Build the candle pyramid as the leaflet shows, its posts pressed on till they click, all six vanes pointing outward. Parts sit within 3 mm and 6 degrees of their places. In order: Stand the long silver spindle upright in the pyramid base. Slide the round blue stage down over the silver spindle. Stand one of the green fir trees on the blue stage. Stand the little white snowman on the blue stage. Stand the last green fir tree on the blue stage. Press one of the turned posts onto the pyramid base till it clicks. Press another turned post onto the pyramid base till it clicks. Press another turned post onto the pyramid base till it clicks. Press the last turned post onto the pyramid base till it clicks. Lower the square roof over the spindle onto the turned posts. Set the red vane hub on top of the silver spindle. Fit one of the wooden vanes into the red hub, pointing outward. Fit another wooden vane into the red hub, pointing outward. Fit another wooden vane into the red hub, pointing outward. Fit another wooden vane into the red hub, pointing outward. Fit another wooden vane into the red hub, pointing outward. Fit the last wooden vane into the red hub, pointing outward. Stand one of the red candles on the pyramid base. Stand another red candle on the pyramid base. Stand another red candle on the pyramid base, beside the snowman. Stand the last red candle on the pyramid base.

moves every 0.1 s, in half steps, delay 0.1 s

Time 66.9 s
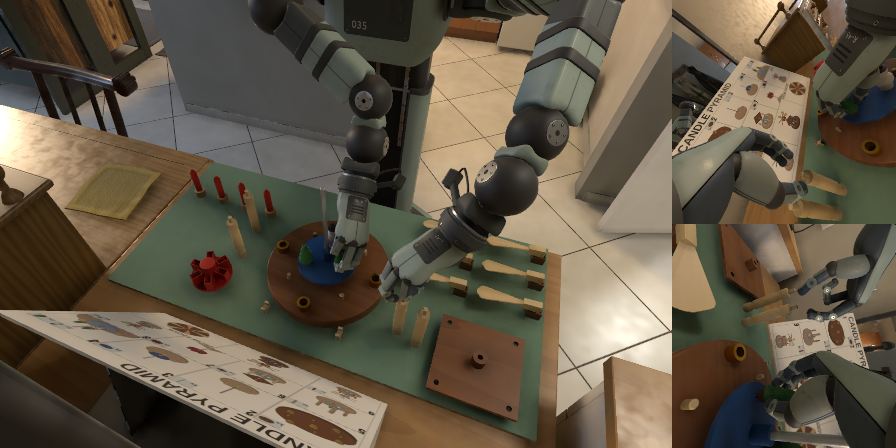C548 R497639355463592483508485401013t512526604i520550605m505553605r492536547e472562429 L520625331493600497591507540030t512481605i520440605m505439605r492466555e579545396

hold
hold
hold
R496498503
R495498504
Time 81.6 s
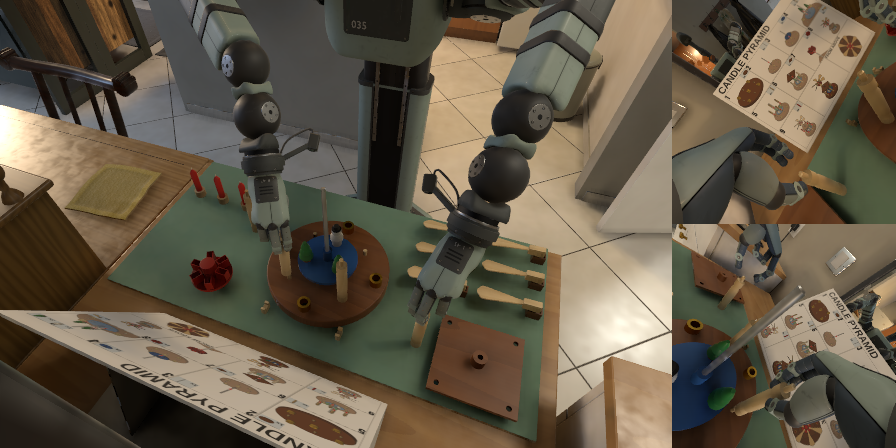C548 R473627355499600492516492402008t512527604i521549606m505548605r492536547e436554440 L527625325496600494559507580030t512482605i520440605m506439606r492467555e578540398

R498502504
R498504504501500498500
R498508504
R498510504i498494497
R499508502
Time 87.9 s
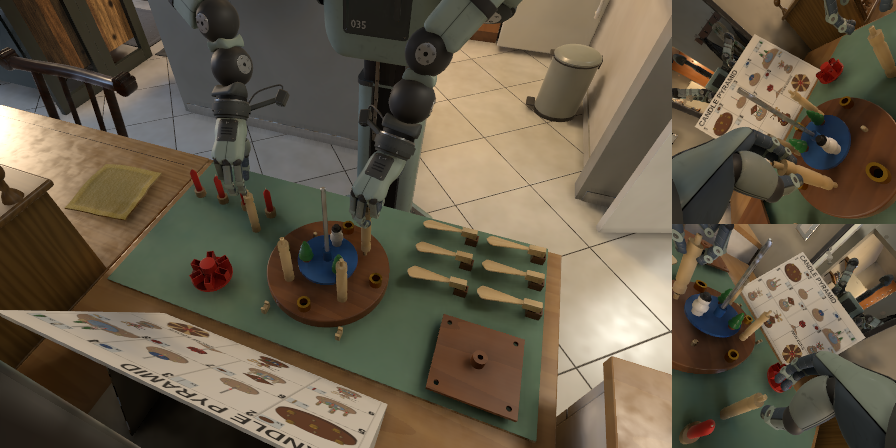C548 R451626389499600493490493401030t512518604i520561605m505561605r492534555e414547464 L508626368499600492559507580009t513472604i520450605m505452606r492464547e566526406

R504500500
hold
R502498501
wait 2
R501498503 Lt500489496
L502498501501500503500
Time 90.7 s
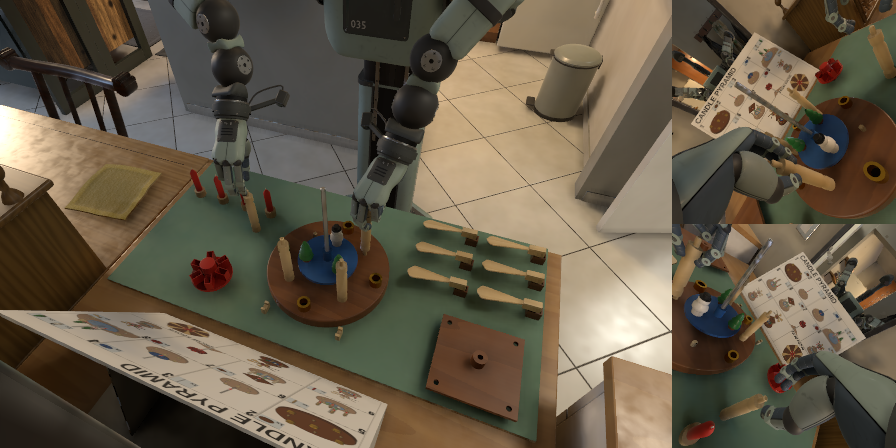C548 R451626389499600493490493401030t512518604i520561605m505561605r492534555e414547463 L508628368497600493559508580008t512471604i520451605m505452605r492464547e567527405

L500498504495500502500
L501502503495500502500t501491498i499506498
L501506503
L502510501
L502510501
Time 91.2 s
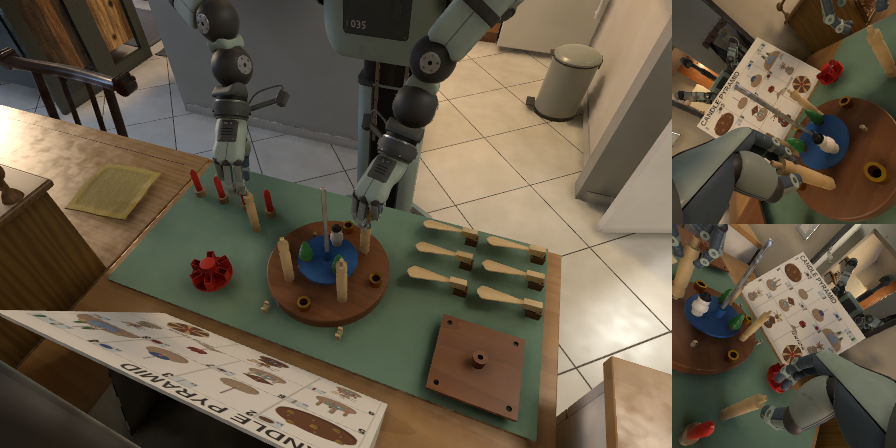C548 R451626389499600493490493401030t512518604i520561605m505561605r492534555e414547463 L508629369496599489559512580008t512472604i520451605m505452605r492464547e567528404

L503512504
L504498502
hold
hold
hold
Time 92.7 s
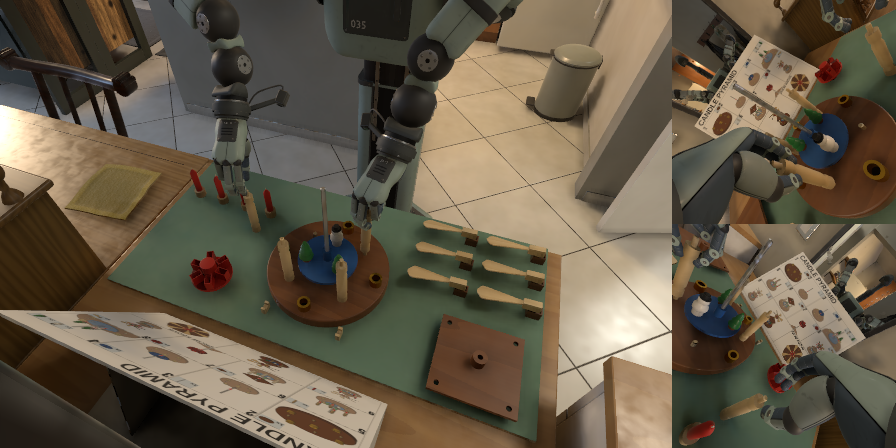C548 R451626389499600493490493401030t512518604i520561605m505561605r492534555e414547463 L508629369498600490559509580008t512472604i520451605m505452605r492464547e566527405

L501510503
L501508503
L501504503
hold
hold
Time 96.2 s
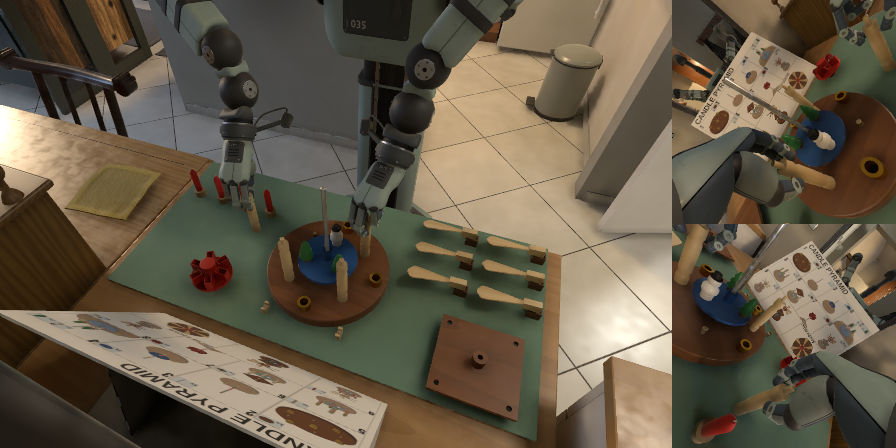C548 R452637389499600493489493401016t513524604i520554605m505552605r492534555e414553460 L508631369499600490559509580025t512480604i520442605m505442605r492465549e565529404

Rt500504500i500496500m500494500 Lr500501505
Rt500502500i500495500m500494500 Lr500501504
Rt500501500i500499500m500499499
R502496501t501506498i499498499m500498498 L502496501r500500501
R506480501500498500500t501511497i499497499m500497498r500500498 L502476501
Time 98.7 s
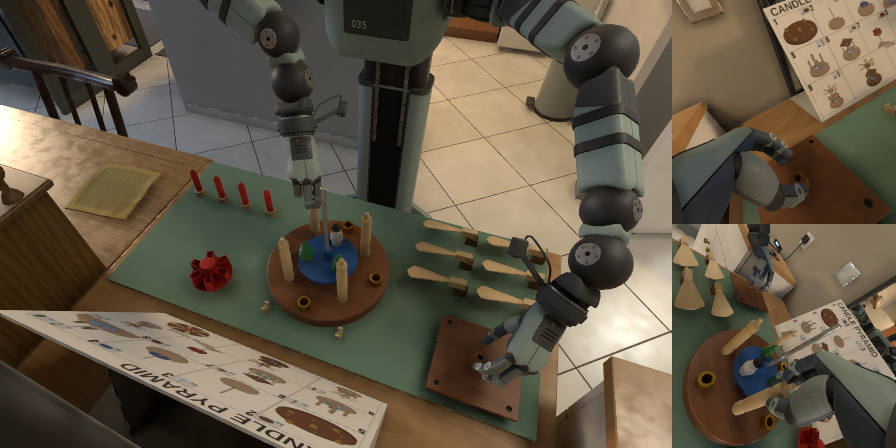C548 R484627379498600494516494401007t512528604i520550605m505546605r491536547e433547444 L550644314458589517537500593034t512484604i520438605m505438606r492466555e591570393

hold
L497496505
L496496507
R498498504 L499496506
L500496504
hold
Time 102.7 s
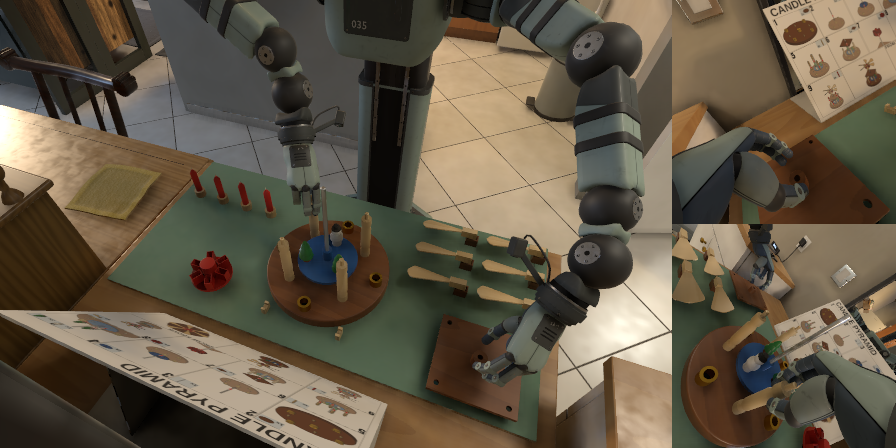C548 R483632379498599488515489402006t512529604i520550605m505546605r491537547e431550444 L550643314458589517537500593034t512484604i520438605m505438606r492466555e592569393

Rt501504499i499496499m500498499 L499510506
R500496504t500501500i500499500m500499500 L500522504t500498500i500501500m500502500
Rt500499500i500501500m500501500 L500524504t500495500i500505500m500506500
L500520504
Rt500499500i500501500m500502500 L500510504t500496500i500505500m500506500
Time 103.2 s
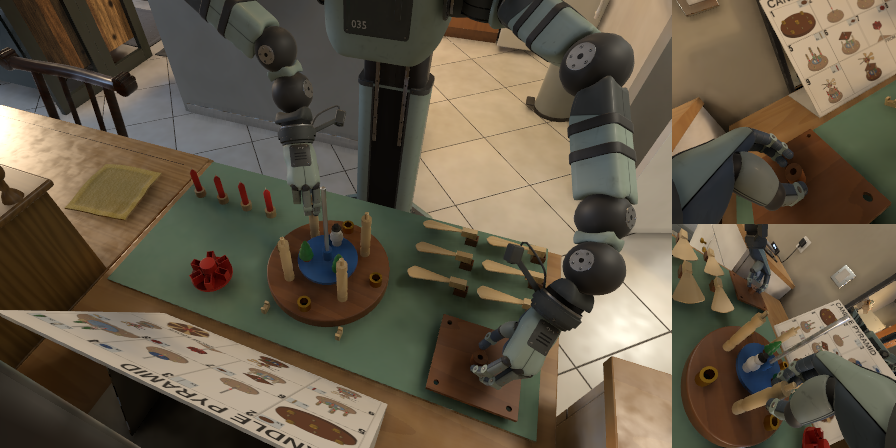C548 R483632379498599488515489402009t511527604i520552606m505547606r491537547e431550444 L550649315458589517537500593026t512480604i520441605m505442606r492466555e590574393

Rt500499500 Lt500496500i500505500m500506500
Rt500495500i500504500m500506500 Li500505500m500506500
Rt501491500i500509499m500513499r500499504 Lt500496500i500505500m500506499
Rm500514498 Lt500501500i500505500
Rt501496501i500504500m500508500r500499504 Li500503500m500500499
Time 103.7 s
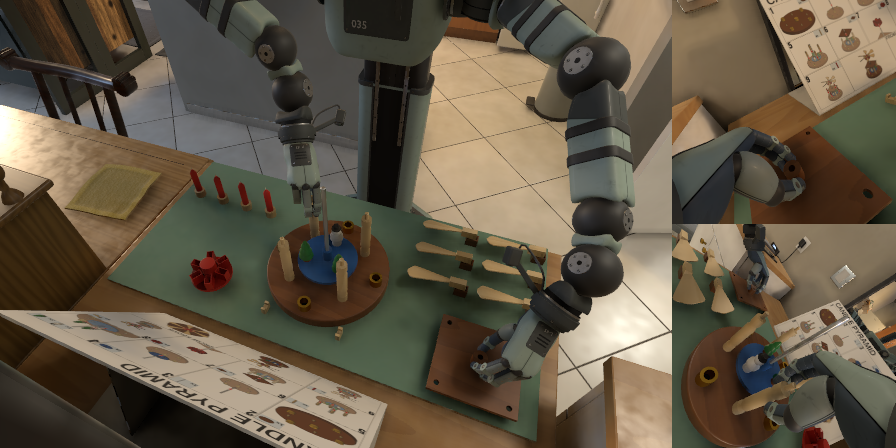C548 R483632380498599488515489402026t512520604i520560605m505558605r491536550e431550444 L550649315458589517537500593017t512478605i520447606m505448606r492466555e590574393

Rm501502500r500499504 Lt501495499i500501499m500502499
Ri500499500r500499504 Lt501489498i499502499m500503499r500500498
R498496504i500499500m500498500 L497494505t501491498i500501499
R497474501m500499500r501499502 L497474505i499503499m500504498r500500497
R488456496500498500500t500498499i500501500m500501500 L491452509t501493498
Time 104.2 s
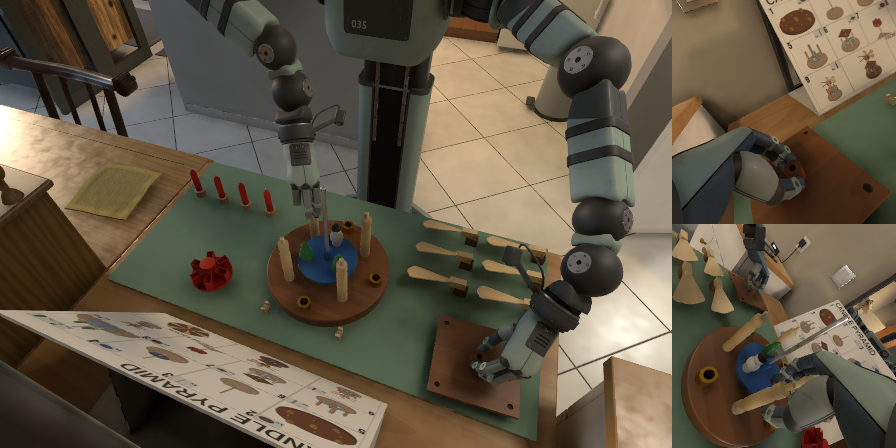C548 R483630379498599488515489402028t512519605i520560605m505560605r491534555e431549445 L550647315457589517537500593015t513476604i520447605m505449605r492466553e591572393

R451474481502492501500t500498500 L472430523i499505499m500505498r500500498
R413502462504486500500m500501500 L451416540499500497500t501492498r500500498
R392522451505482498500t500498500i500502500m500502500 L440410547t500491497m500505498r500500498
R391526450504482497500 L439412546499502497500t500490497i499505498m500505498r500500498
R395526450503484499500t501498500i500503500m500502500 L441412546499502497500t500489497i499506498m500506498r500500498
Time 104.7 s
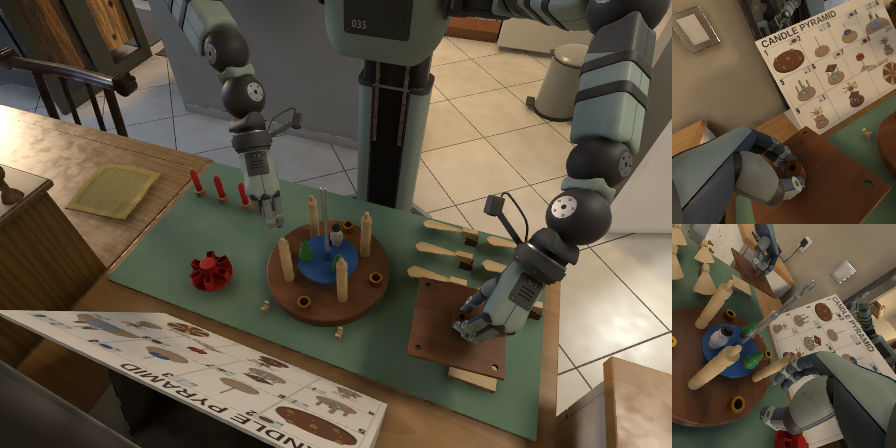C548 R461630369500600492528492404033t512517605i520562605m505562605r492534555e422552451 L537626324459590516537501593015t513476604i520448605m505450605r492466550e593549397

R398528449503484499500i500501500e496544491 L443410547499502497500r500499498
R404524455503484499500t500498500i500502500m500502500e506548480 L443412547499502497500
R416522462503486499500 L440412547499502497500
R443524476502492501500t500498500 L438412548
R472522489500496500500i500501500m500501500 L436420552501502498500t501489497r500499499
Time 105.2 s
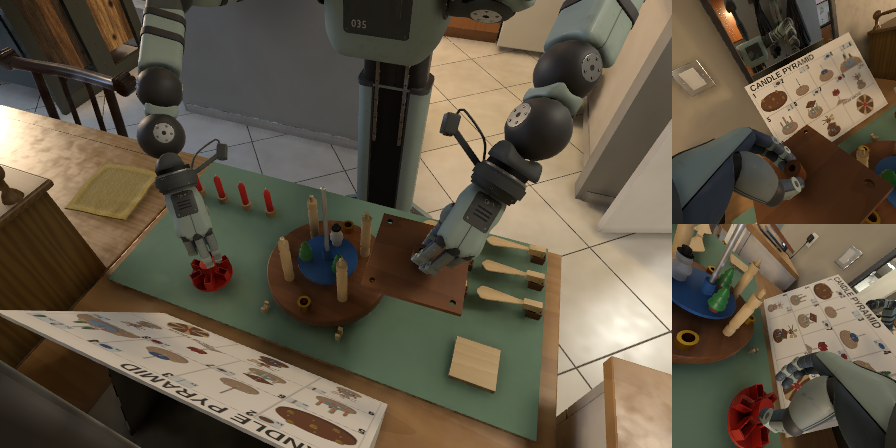C548 R438638357501600495540495408037t512514605i520564605m505565605r492534555e423562447 L522603336461591515538501592014t512476604i519448605m505450605r492465548e590530405

R492512498 L428432559499504497500e468460521
R499502502 L422448565
L417470569499502497500
L414486572499502497500
L422496565499502497500
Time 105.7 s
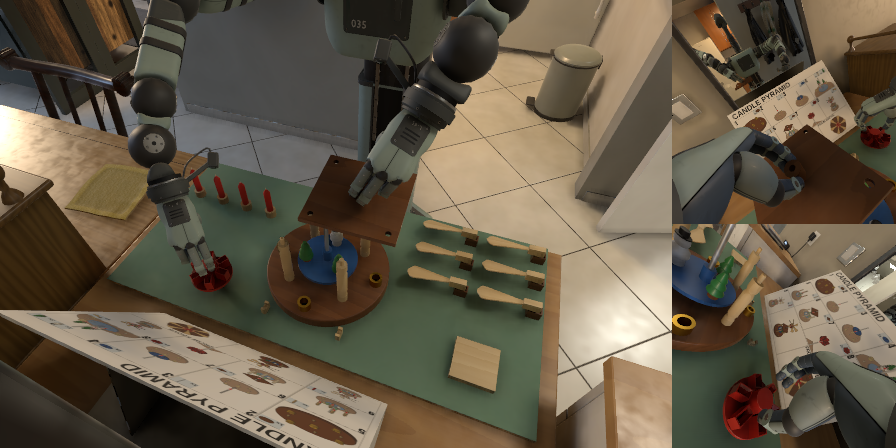C548 R436639357501600495541495409039t513514605i520565605m505565605r492534555e424564446 L500591354464592516540500591014t512476604i519448605m505450605r492464547e579520411

L438502553499502497500
L462512536
L486520517
L499516506
hold
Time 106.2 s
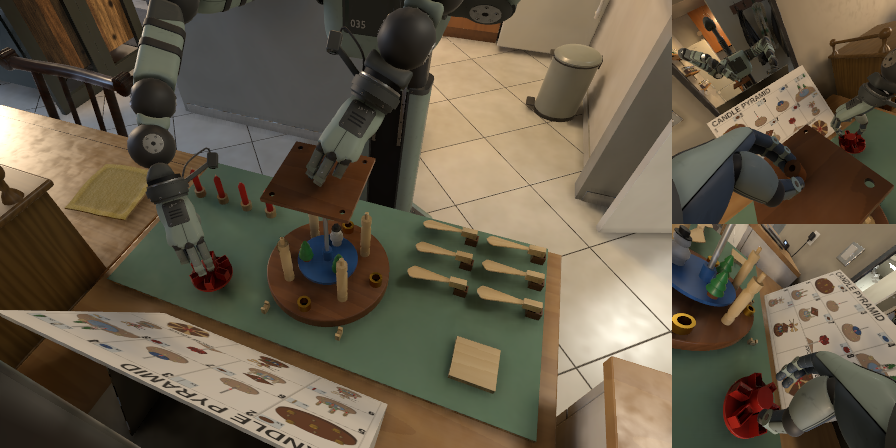C548 R436640357501600495541495409039t513514605i520565605m505565605r492534555e424564446 L490595362465592516541500591014t512476604i519448605m505450605r492464547e572519412

R501498503
hold
hold
hold
L503498499
R504498502 L504500500
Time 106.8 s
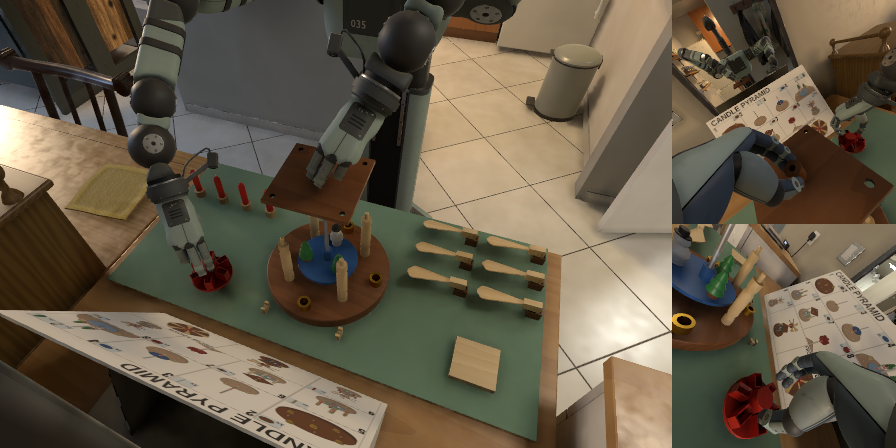C548 R436640357501600495541495409039t513514605i520565605m505565605r492534555e424564446 L490595362465592516541500591014t512476604i519448605m505450605r492464547e572519412

hold
hold
hold
L502498501498502499500t502490498i500505499m499507497
L502498501498504499500
L502498501497506501500
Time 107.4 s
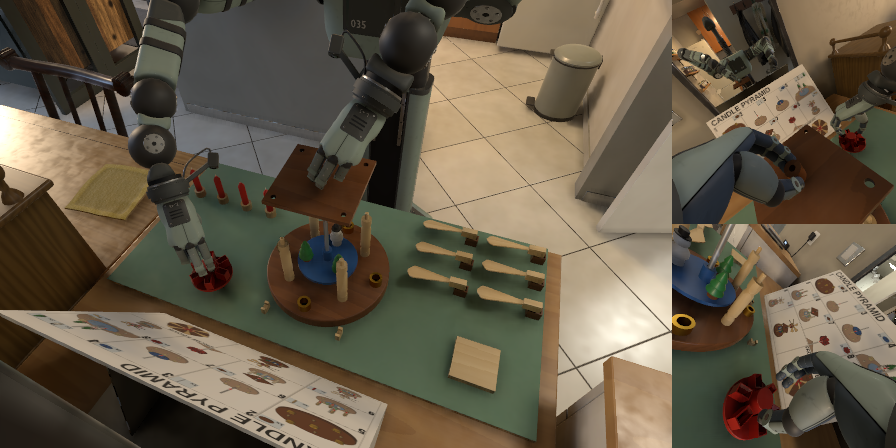C548 R436640357501600495541495409039t513514605i520565605m505565605r492534555e424564446 L491595361466593515542500591014t513476604i520448605m505450605r492464547e572519411

L504500502496508500500
R503498504 L504500505496508498500
L503500504498506499500t500489497i499505498m501505497
L502500501497506501500
L502502501
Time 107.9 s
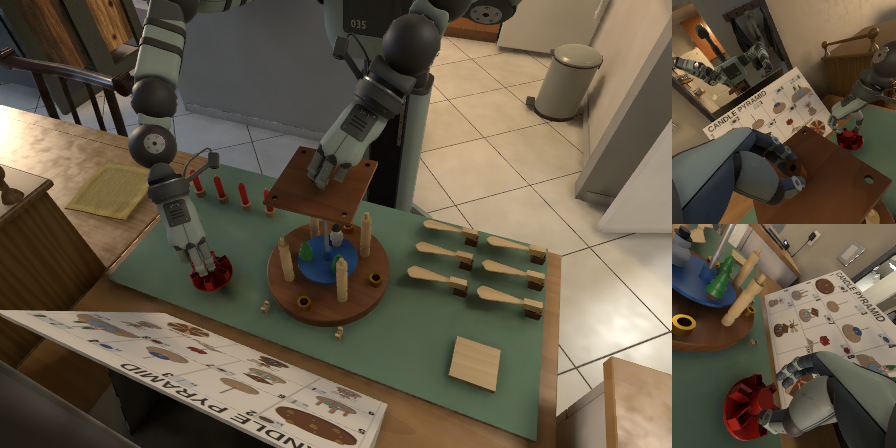C548 R437639357501600495541495409039t513514605i520565605m505565605r492534555e424564446 L491595362467593515548503588014t513476604i520448605m505451605r492464547e573519411

L503504504
L503506504
L501508503
L501508503
L501508503
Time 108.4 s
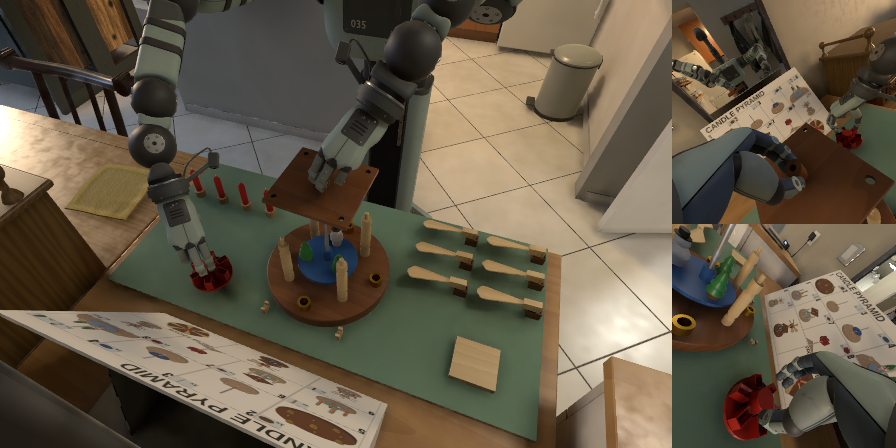C548 R437640357501600495541495409039t513514605i520565605m505565605r492534555e424564446 L491598362467593515549503587014t513476604i520448605m506451605r492464547e573520410

L502506501
L502504501
hold
hold
R501498503
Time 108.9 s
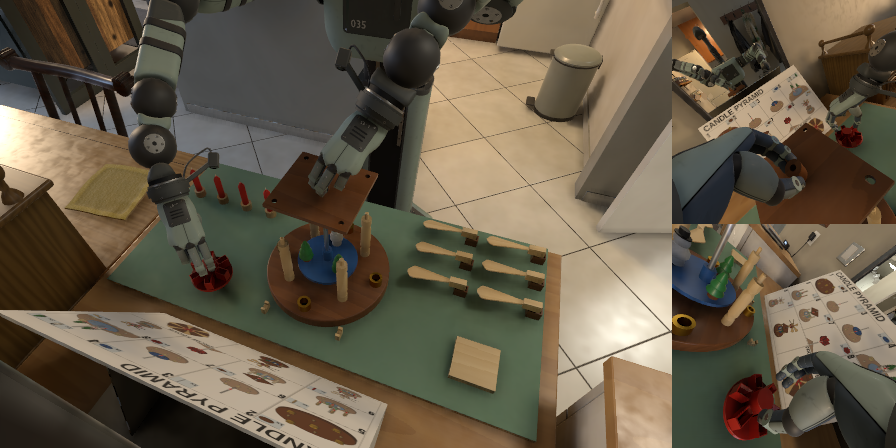C548 R437640357501600495541495409039t513514605i520565605m505565605r492534555e424564446 L491599361467593515549503587014t513476604i520448605m506451605r492464547e573521410

hold
L501510503498502499500
L501534503499502497500
L501554503500502496500
L502564501500504496500
L502560501
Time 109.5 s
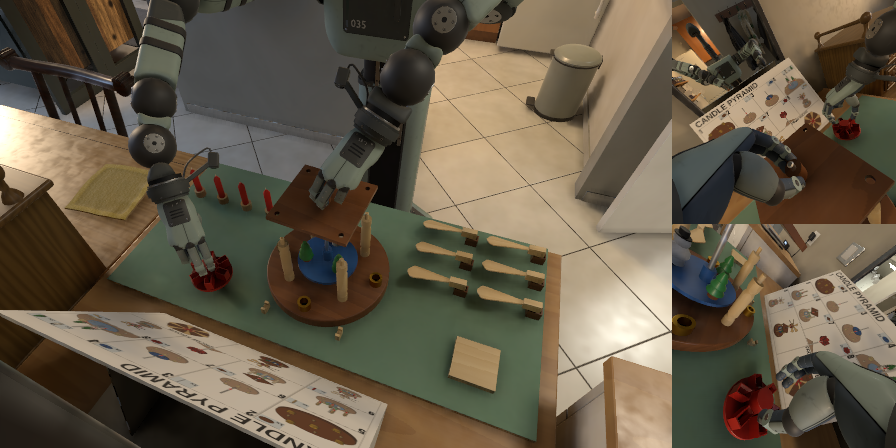C548 R436640357501600495541495409039t513514605i520565605m505565605r492534555e424564446 L491610361470594515551502586014t513476604i520448605m506451605r492464547e570525406

L501548503499500497500
L501528503498500499500
hold
hold
hold
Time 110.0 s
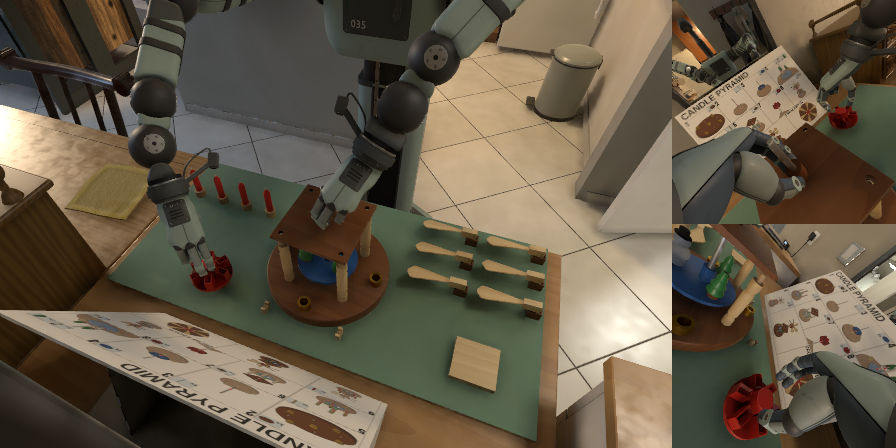C548 R436639357501600495541495409039t513514605i520565605m505565605r492534555e424564446 L491617361471595515551502586014t513476604i520448605m506451605r492464547e568529403

hold
L502500501
L502506501
L502510501
L502508501
L502508501
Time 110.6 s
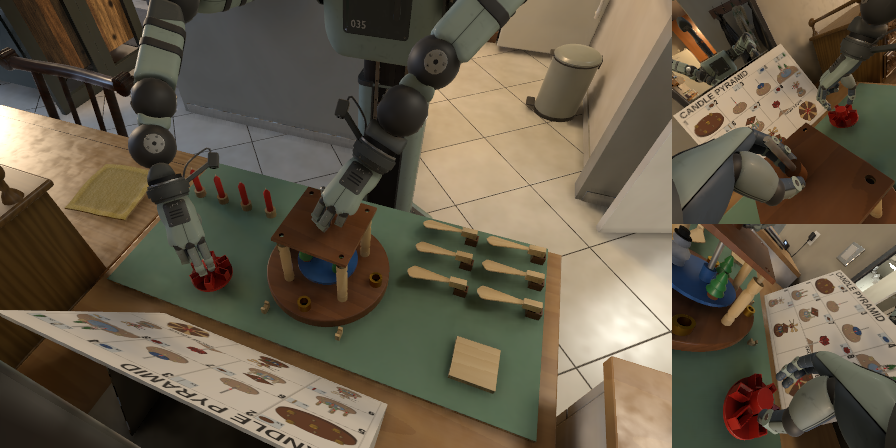C548 R436640357501600495541495409039t513514605i520565605m505565605r492534555e424564446 L491619361471595515551502586014t513476604i520448605m506451605r492464547e567530403

L501508503
L501508503
L501508503
L501508503
L501508503
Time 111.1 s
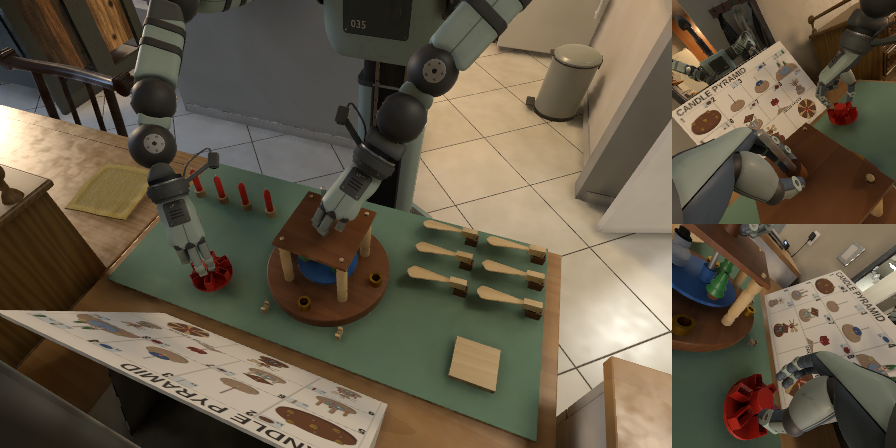C548 R437640357501600495541495409039t513514605i520565605m505565605r492534555e424564446 L491621361471594515551502586014t513476604i520448605m506451605r492464547e567531402

L504506502
L504504502
hold
hold
R502510501 Lt500494499i500502500m499503499
R501522503t500502500i500498500m500498500 L503500504t500499500i500500501m500500501
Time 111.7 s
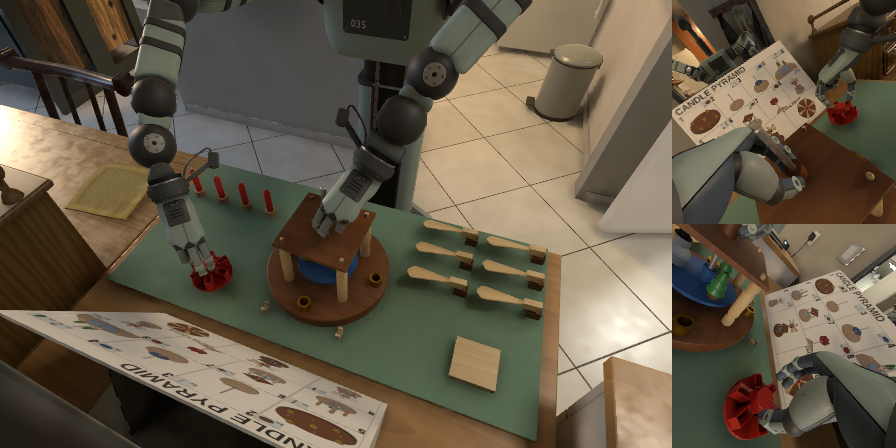C548 R437640357501600495541495409039t513514605i520565605m505565605r492534555e424565446 L491622361471594515551502586014t513476604i520448605m506451604r492464547e567532401

R501524503502500501500t500506500i500495500m500495500 Lt500501500i500499500m500499500
R502518501 L501500503t500501500
Rt500505500i500495500m500495500 Lt500501500i500499499m500499499
R501500503t500500499i500495500m500495500 Lt500501500m500498500
Rt500499500i500495500m500495500 Lt500505500i500495500m500494500
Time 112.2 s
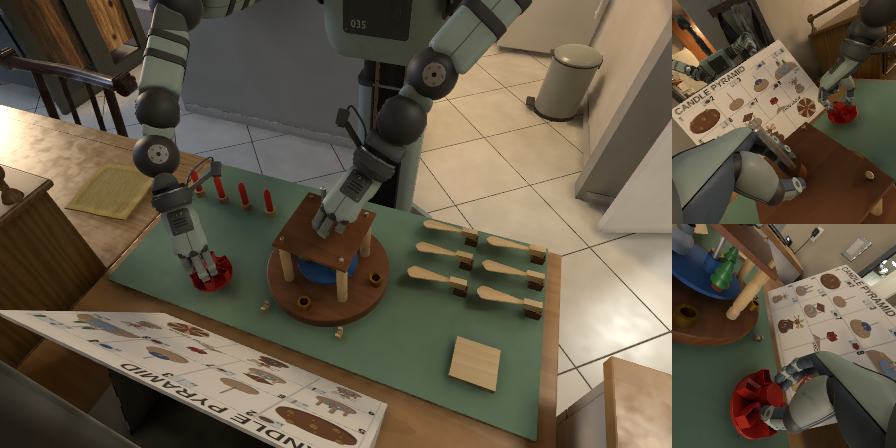C548 R437644357501600496541496409028t513518605i520559605m505559605r492534555e425567445 L491622361471594515551502586017t513478605i521446605m506449604r492464547e567532402

R501502503t500499500i500495500m500495500 Lt500507500i500493500m500490501r500501504
Ri500495500m500495500 Lt500505500r500502505
Ri500495500m500495500 Lt500502500i499496500r500502506
Ri500495500m500495500 Lm500498500r500501504
R501500503i500500499m500495500 Lm500499500r500500503
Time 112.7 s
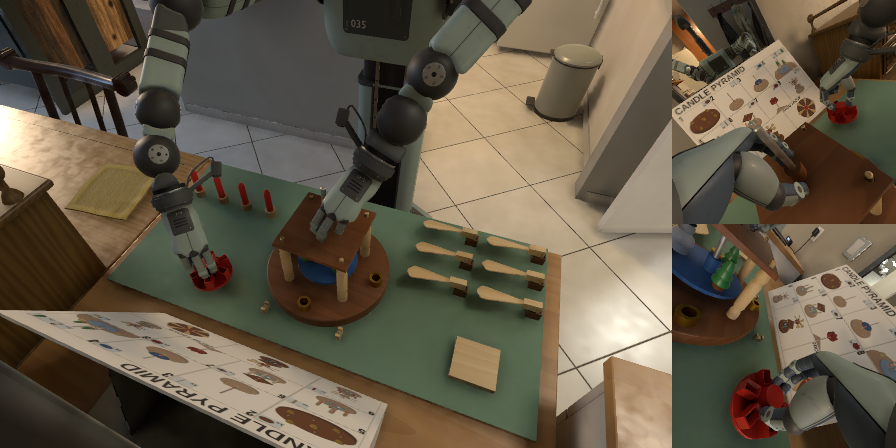C548 R437644357501600496541496409023t512516605i520552606m505552605r492534555e425567445 L491622361471594515551502586032t513483605i520439605m506439605r492466553e567532402

Rt500503500i500498500m500499500 Lr500500502
Rt501508499i499497499m500499499
Rt501513498i499494499m500497498r500500498
Rt501514497i499493498m499495498
Rr500500497
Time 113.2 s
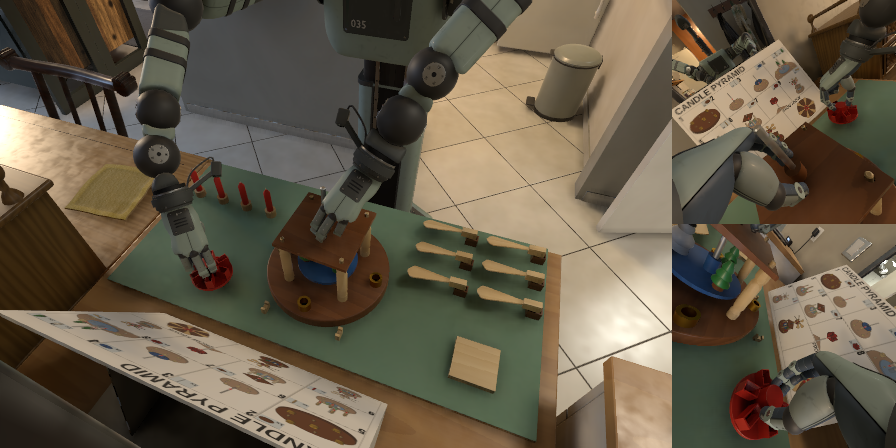C548 R437644357501600496541496409021t512518605i520552606m506551605r492534554e425567445 L491622361471595515551502586032t513483605i520439605m506439605r492466555e567532402

R501498503t501513497i499491497m500494497 L503498499
R501480503r500500498 L518494492
R501458503m500494498r500500498 L539488482499500497500t500498500i500501500m500501500
R509434505 L566486470497498494500t500496500m500502500
R518418505i498492498r500500498 L587490461495494488500t500492499i500503500m500504499r500500498e544496503
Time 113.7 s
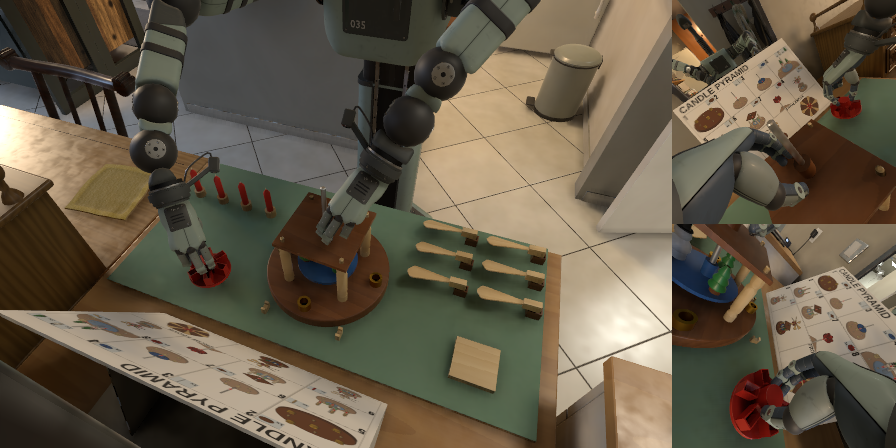C548 R436639357501600496541496409020t512518604i521552606m505550605r492534551e424561447 L497621358473595514551502586031t513482605i520439605m506439605r492466555e572530402

R540414506500502500500 L599502460494492486500t500498500i500502500m500502500r500500501
R562416506502504501500r500500498 L601516464493490483500t500497500m500502500r500500501
R573416508 L601534477492490482500t500501500m500500501r500500501
R572416509502504501500e523454499 L598548491492490482500t500499500m500501500
R574418510r499501499 L593558505493492483500t500501500i500502500
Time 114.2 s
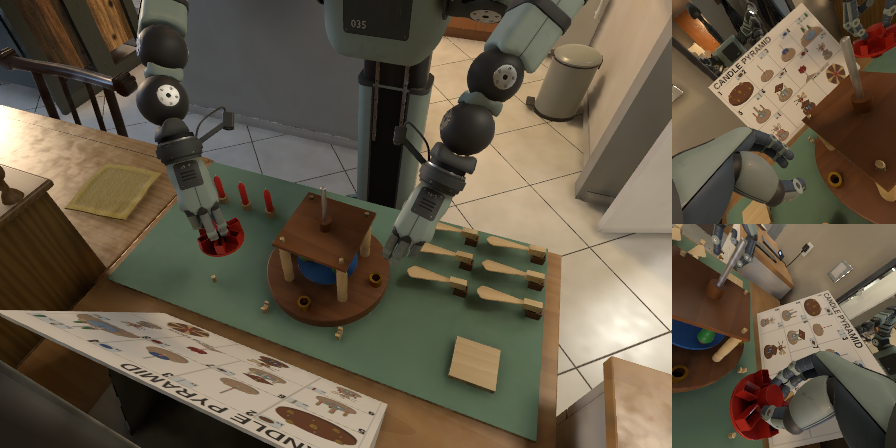C548 R450616358500600496538497408020t512518604i521552606m505550605r492534548e427546449 L524626348486599506544501590024t513478604i520441605m506442605r492466556e582531403

R577422510502504501500 L587562511493492483500i500501500m500501500
R584426509502504501500 L579560513494492486500t500499500m500501500
R586432510502504501500 L567552511495494488500t500494499i500501500m500503499r500500499
R589436512502504501500i498492497r500501499 L544542508496496491500t500499500m500501500r500499500
R589442512502504501500 L520532506t500501500r500500501
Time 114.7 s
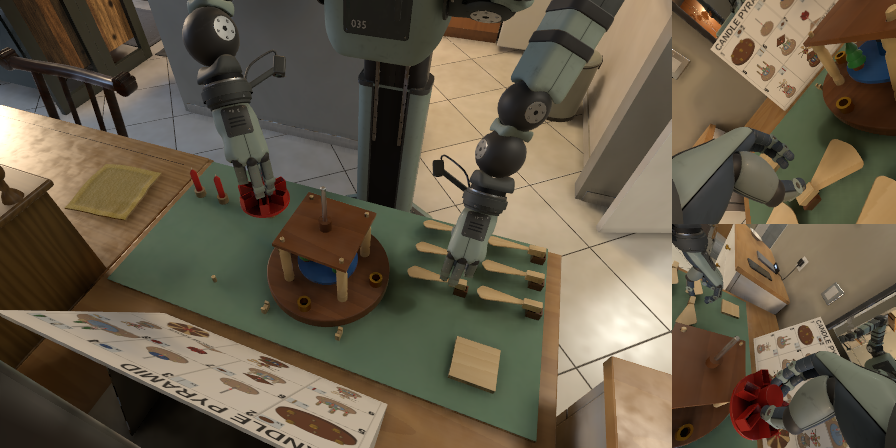C548 R476594360499600498534498406020t512518604i521552606m505550605r491535547e439533447 L547643350499600500538500593019t513475604i520443605m506444605r492466555e587536401

R581450510502504501500 L507516504r500500501
R568460509 Lm500499500
R544484508500502500500
R520508506
R504512505
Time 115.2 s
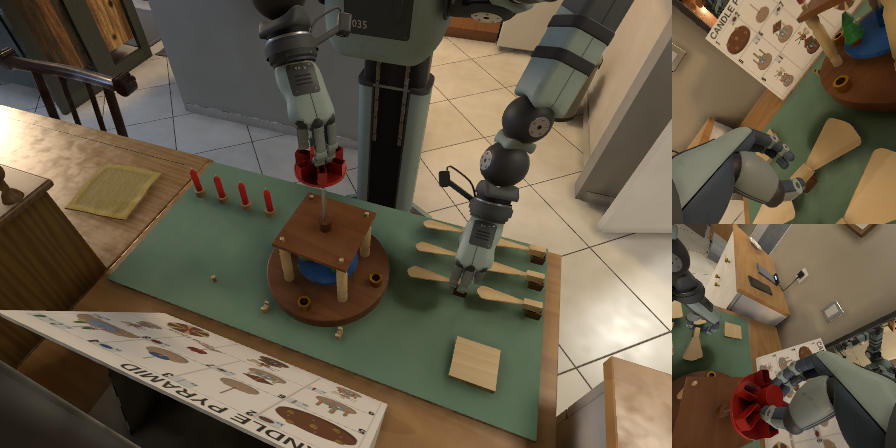C548 R491587361499600499532499405020t512518604i520551606m505550605r491536547e449529446 L548645350500600500537500593022t513478604i520443605m506443605r492466556e587538400

hold
hold
hold
hold
hold
